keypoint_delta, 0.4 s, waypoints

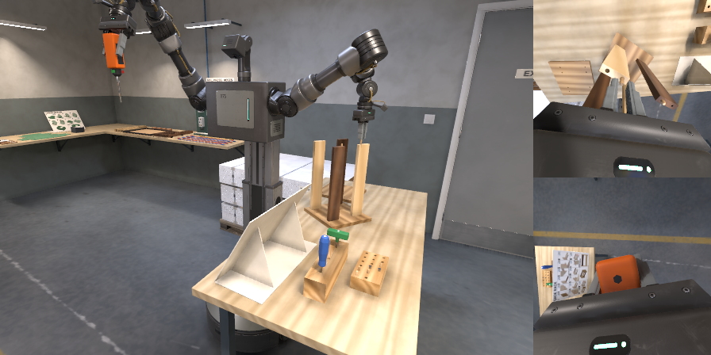R -515 -100 1060, -11 90 -42, -97 0 26, 42. L 438 221 1338, 0 100 0, -74 0 -67, 15. Base. Camera 636, 0 30 95, 100 -1 0

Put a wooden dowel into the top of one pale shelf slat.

R500499500491500503510500498 L500498500511501511489501490 B500500500
